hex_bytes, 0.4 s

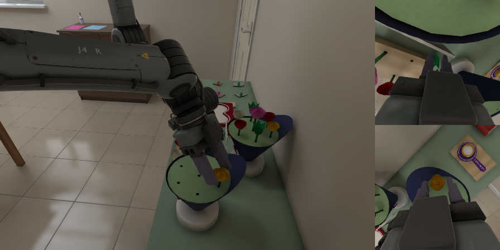R 71 363 334, 44 82 -36, -63 0 -77, 47. L 77 492 491, 16 97 -16, 21 -19 -96, 22. Base. Camera 559, 0 58 82, 100 0 0

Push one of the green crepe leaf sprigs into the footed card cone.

8778426D28228027D27EA8007EF91E81D808805C48800800800
